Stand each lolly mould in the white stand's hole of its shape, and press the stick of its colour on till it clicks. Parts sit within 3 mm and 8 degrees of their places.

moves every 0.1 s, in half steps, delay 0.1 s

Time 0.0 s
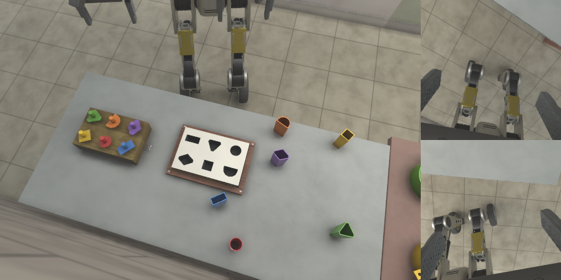C568 R433652397500600500400500497110e391595455 L520651396500600500400500496110e585608427

hold
B505500504
B516500515
B531501529
B545502540
R504502494 L504502496 B553502547
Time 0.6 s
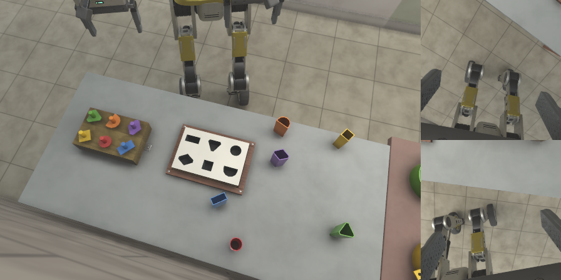C568 R440652384500600500400500491110e394595444 L527650389500600499400500490110e588607424

B555502549
B551502546
B541502538
B528501526
R498498505 L497498504 B513500512
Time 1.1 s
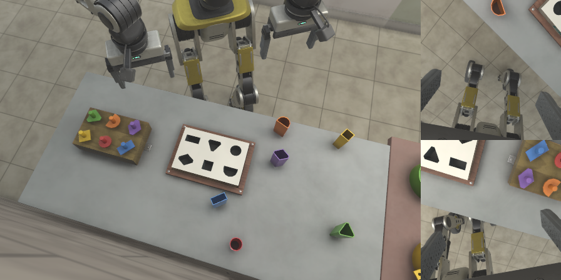C568 R462652349500600501403500475110e407594399 L548651368500600500403500474110e602608414

R496498504 B506500495
R496498504 B510500478
L497500499 B521499461
B531499448
R496502497 L497502495 B537498439
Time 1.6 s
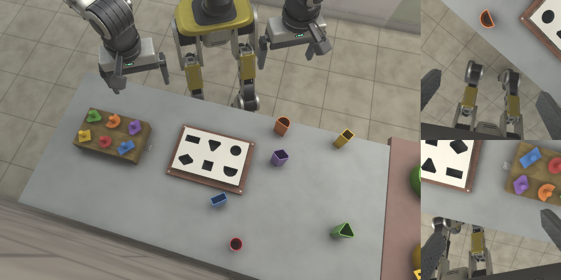C568 R454652344500600500401500484110e405595396 L541650355500600500401500483110e600608394

B539498435
R498500501 B538498436
B534498443
B527499455
B518499470
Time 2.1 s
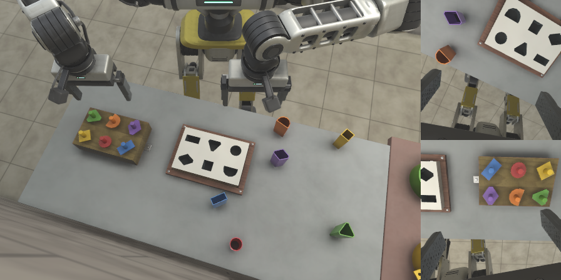C568 R434652338500600500400500505110e398595400 L521651331500600500400500504110e589608360

R503498501 B507500487
L504500503
hold
hold
R499502498
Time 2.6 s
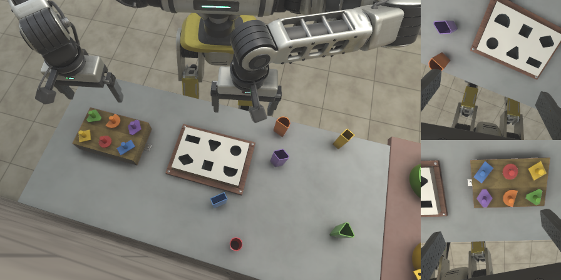C568 R431652338500600500400500508110e396595401 L518651328500600500400500508110e585608351

hold
hold
R498502501500500500460 L503500501500486500500
R495506503500500500460 L505500502500470500500
R483522511500500500460 L512500505500454500500
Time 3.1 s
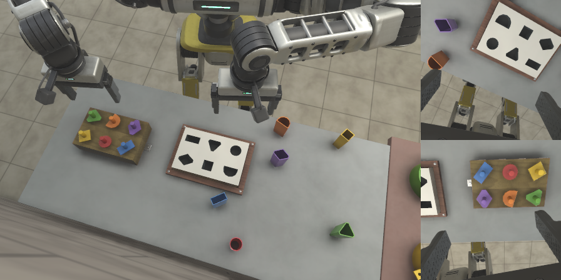C568 R431652338500600500400500508083e396595401 L518651328500600500400500500110e585608351

R468540521500498500460 L516500510500440500460
R453556530500498500468 L522500513500434500460e521484521
R445566537 L528500515500432500460e529484526
R441572539500498500500 L536500518500432500478e533490526
R439572539 L541500520500432500500e537492529
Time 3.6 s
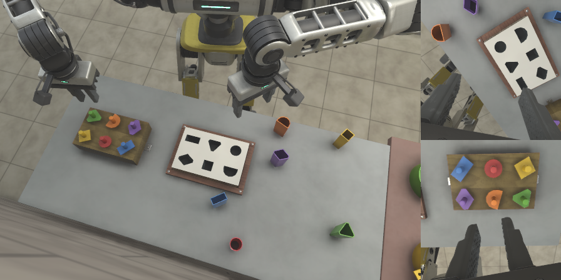C568 R419666346501600500400500507026e387604408 L524651331500600500416499445056e590604356

R439572539 L541500520500432500500e538494532
R443570538501498502500 L539502521500436500500e536496531
R454556530 L533510517502448499500e530500525
R466542522 L526518512502460499500
R472534516500498500500e487642511 L522522509500466500500e508504507
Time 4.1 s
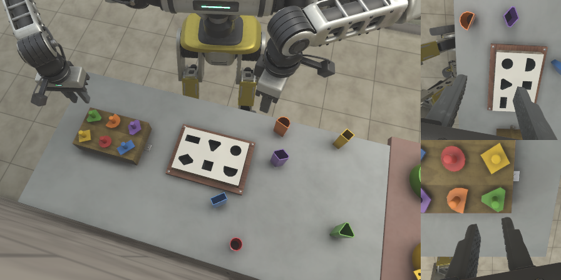C568 R405684355501600500400501506026e376629420 L534652336500600500459500409055e600603363

R473534518e500654509 L521524510500468500500
R470544524e512616519 L527546513500458500500
R476550523e513570530 L536574518500446500500
R510538511501498502500e500500518 L540590518500440500500
R552518492501496502500e487422487 L538592517500438500500
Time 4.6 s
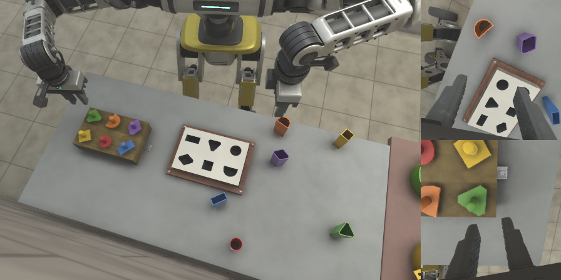C568 R399696360501600500400501505026e376661425 L542666339500600500500500400055e608607367

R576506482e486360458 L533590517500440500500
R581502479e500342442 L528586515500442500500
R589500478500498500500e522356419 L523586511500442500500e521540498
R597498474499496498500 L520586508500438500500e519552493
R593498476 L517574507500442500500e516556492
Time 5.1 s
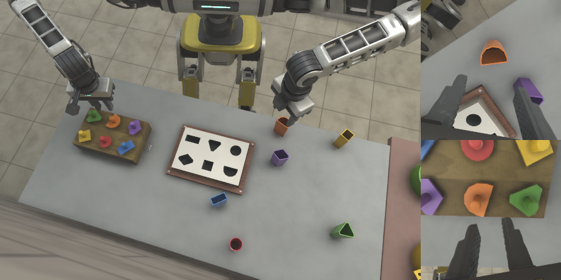C568 R423697354499600500400499501026e379622407 L551693344500600500559500420055e616620369

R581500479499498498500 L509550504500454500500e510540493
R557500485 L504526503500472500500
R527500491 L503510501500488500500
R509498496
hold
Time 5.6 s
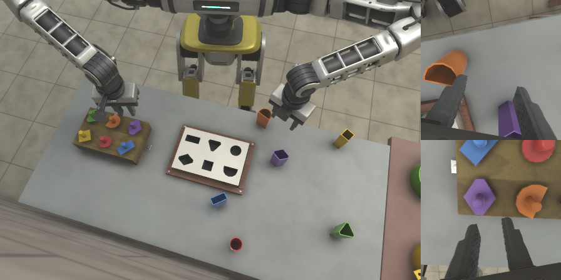C568 R435697351500600500400500500026e386613395 L552701344500600500577500436055e618626368

hold
hold
L488500508
L474500515
L457500526500502500500
L445500534
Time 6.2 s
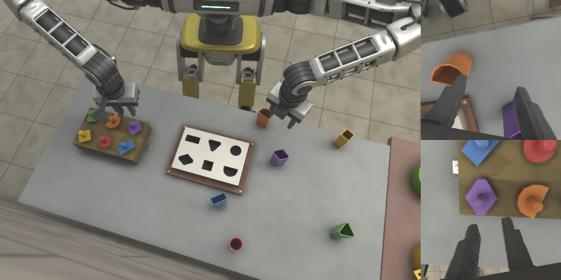C568 R436697351500600500400500500026e386613394 L550701346500600500576500436055e616625366

L453502530500502500500
L468506521
L485514510
L495522503
L499528498
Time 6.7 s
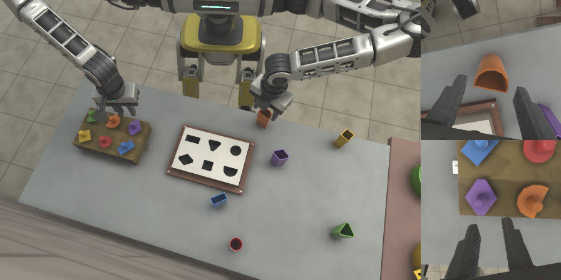C568 R435697351500600500400500500026e386613394 L539702352500600500576500434055e607623357

L499530498
L500524500e496508493
L503514501500500500484e496502497
L500506500e497498499
hold
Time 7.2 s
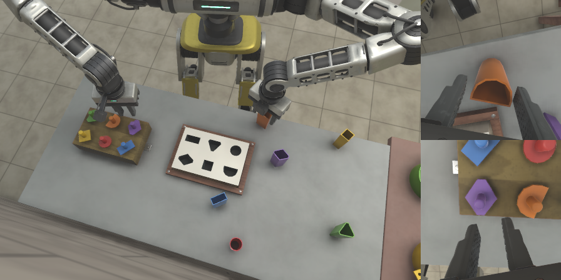C568 R435697351500600500400500500026e386613394 L539709352500600500576500435053e606625355

hold
R500498500 L500498500
R498492501 L502486499500504500497
R497484499 L501470497498510501500
R497472499 L498450496498528501500
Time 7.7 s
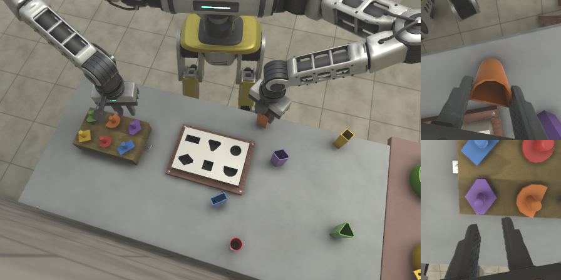C568 R435696351500600500400500501026e386613395 L539707352500600500574500433042e606625356

R500464500 L497438495500548500500
R500468500 L497450490502562499500
R500480500 L496472484500568500500
R500492500 L494490479500570500500e490498494
R500498500 L493498477499570498500e487498488
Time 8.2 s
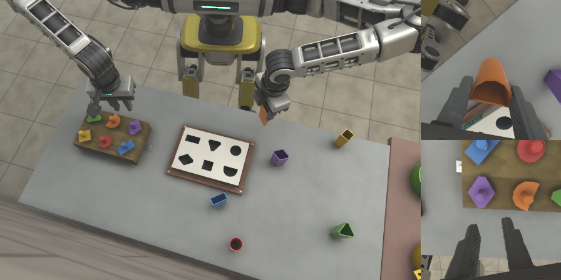C568 R435689351500600500400500500026e385611398 L538695349499600500531500405042e608621359

L491500473500572500500e487502488
L489502470500572500500
L487500466500570500500
L488500463500570500500
L488500463498572501500
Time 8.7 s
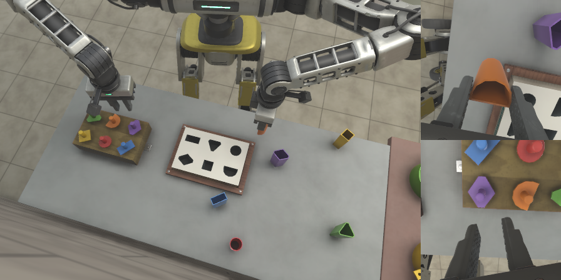C568 R435688351500600500400500500026e385611398 L536695341500600500465500406042e604622356

L489500465498572501500e485504487
L490500467500572500500e485504487
L489500470500572500500e487506488
L492500475500570500500e488506490
L494500479500570500500
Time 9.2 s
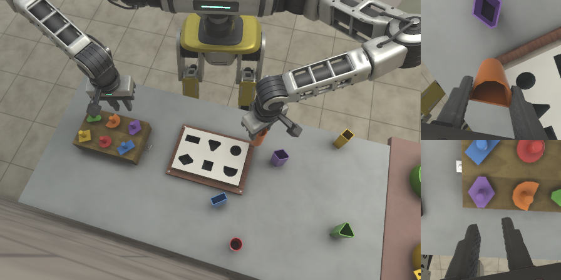C568 R435689351500600500400500500026e385611398 L533695332500600500414500449042e601624352

L494500483500572500500
L496500487498570501500
L498500492498556501500
L500500496500538500500
L498500496500520500500
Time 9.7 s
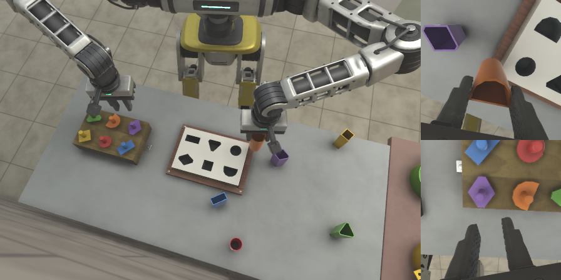C568 R435688351500600500400500500026e385611398 L532695328499600500400499506042e599626350

L499500498
hold
hold
B503500495
B511500481
L497500499 B521499464
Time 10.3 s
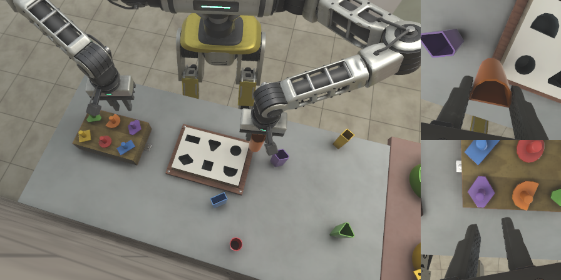C568 R435688351500600500400500501026e385611398 L531695328499600500401499512042e599627349

R497502499502500499500 B528499453
L497500499501502497500 B529499452
L500500500 B523499462
L500500500500500500500 B512499480
R503498501
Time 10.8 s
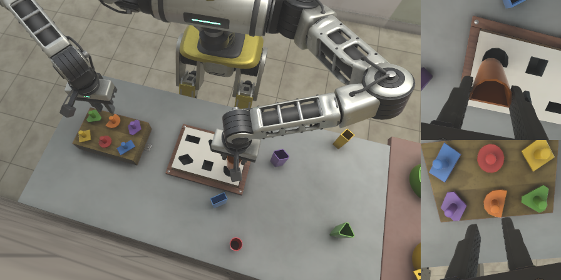C568 R421689349501600501401500516026e380611404 L513695312500600500404500528042e583626323

R503498501 L504498503
hold
L500500500
hold
hold
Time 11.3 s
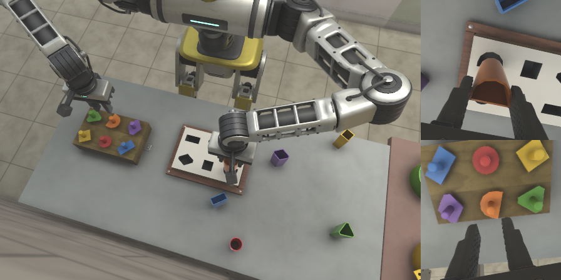C568 R421688350500600500401500517026e380611404 L512695311500600500404500528042e582626322

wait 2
R494498501500502500500
R488496504498504501500
R482496504499506503500
R475496508499508503500e497500521
R469494509499512503500e496500531
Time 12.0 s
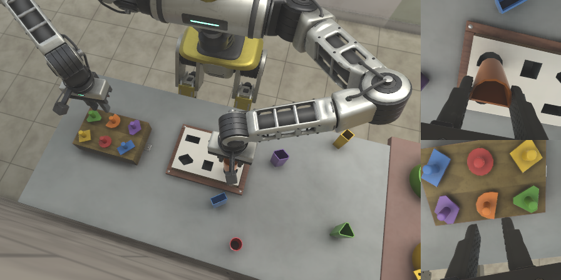C568 R418688350500600500402500520026e379612407 L512695311500600500404500528042e582626321

R466492513496514502500e495506538
R462492514498514501500e493512539
R463494516498514501500e493516539
R462498519498516501500e492522542
R466500522497516499500e491530545
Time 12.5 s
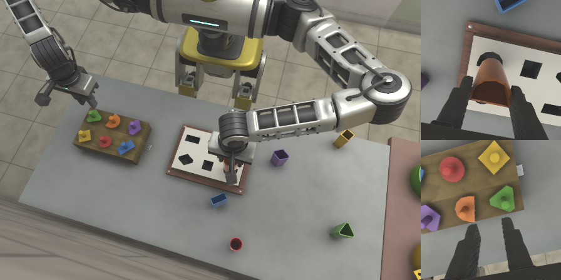C568 R409686354498600498405499532026e377615417 L512695311500600500404500528042e582626322

R471502522499516498500e491532540
R475504521500516496500e492538538
R482508518499514494500e492544533
R490512516499510494500
R497514513501508493500e491554518
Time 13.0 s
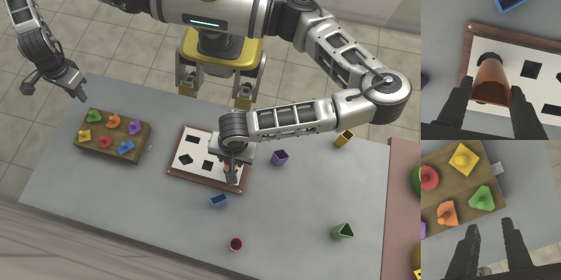C568 R402687359502600496411503545026e375625428 L512695311500600500404500528042e582626322

R504516509500504491500e494556510
R511518504500500491500e493558504
R517516498500498491500e493556490
R523516493501496493500
R526514489502492495500e495552473 Le498500501
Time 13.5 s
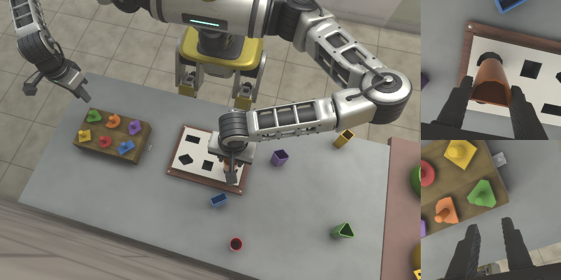C568 R403691361510599496413511548026e373640430 L512695311500600500404500528042e582626321

R529510486501488497500e495544464
R531506482499488498500e498538461
R531504482500486500500e499532458
R529502481501484502500e501526453
R529500481500484504500e501518453
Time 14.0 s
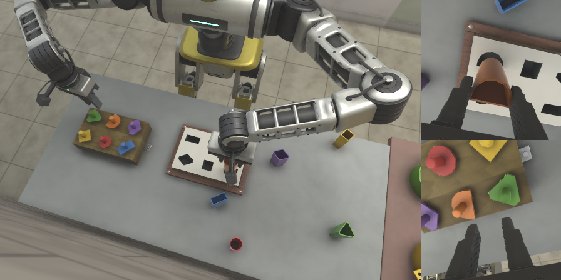C568 R411694357513599498409512538026e372652421 L512695311500600500404500528042e582626322

R525498483501486506500e500508455
R523494484501486506500e501504457
R519494484499486507500e503500461
R516494487499488507500e504500464
R513494489500490509500e504498467
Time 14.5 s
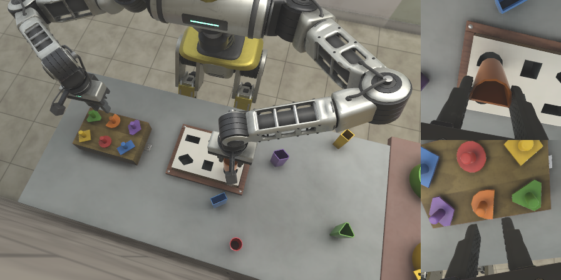C568 R418693352507600500403507525026e372654409 L512695311500600500404500528042e582626322

R511494490499490507500e503496474
R507494492501492506500e504496476
R504496496500496504500e502496486
R503498496499498503500
hold
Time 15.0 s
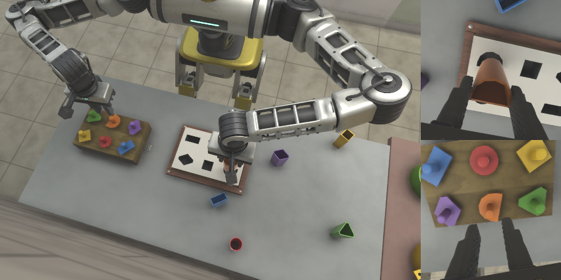C568 R421692350501600500402500517026e373654401 L512695311500600500404500528042e582626322

hold
R500504500 L500502500
R500518500 L502510499
R503534501 L502520499500498500500
R503548501 L502530499
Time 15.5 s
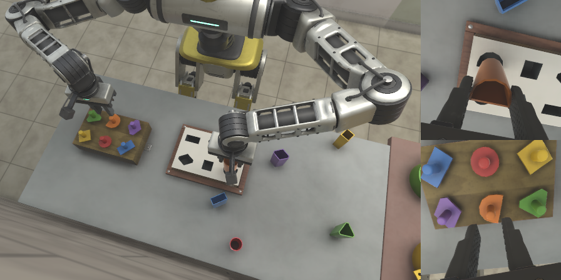C568 R421693349500600500401500517026e373654401 L512696311500600500404500528042e582627321

R500554500 L502538499
R498550501 L500538500
R500542500 L500534500
R500530500 L500524500
R500518500 L500516500
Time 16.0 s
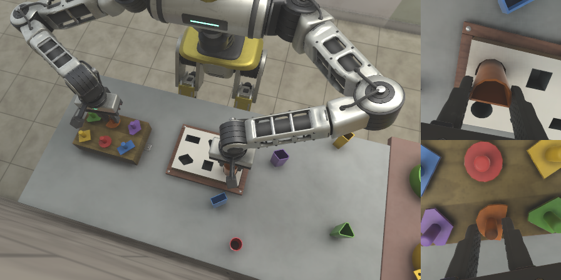C568 R421706349500600500401500517026e373658403 L512705311500600500404500528042e581631320

hold
R500502500 L500502500
R500500500500500500482 L500500500500500500514
hold
hold
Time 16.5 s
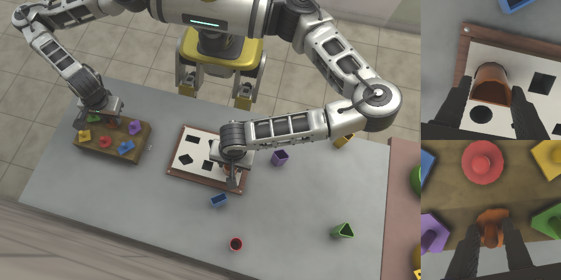C568 R421709349500600500401500517021e374659404 L512707311500600500404500528056e581632320

hold
R500498500 L500498500
R500486500500500500495 L500484500
R500468500 L503468501
R500442500 L511458504500494500500
R504420498500502500500 L525456505500488500500
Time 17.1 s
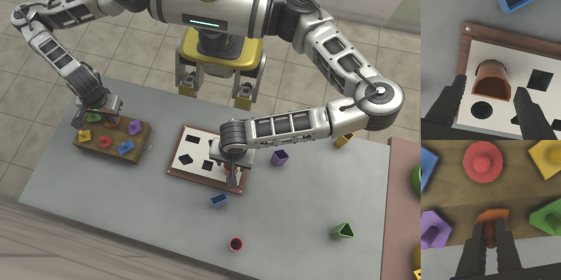C568 R421704349500600500401500517013e373657403 L513703311500600500404500527056e583630321

R518414491500510500500 L554470513500480500500
R537422484500518500500e511474441 L580490520500472500487e576498545
R563448473500528500500e519464421 L598500525500466500500e590506560
R581474466502534499500e530460409 L604500528500466500500
R592490461502538499500 L606500529502468499500
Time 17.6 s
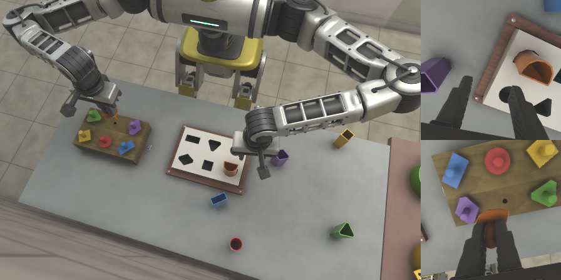C568 R429685346500600500405500530013e376651391 L529697315500600500400500506043e599629331

R596496459500538500500e551468405 L606500529502466499500
R597500458497538499500e560468410 L608500528499466498500
R597500458497538499500 L609502530499468498500
R596502459499538498500 L609502530502468499500
R597500458499538498500 L608500528502466499500
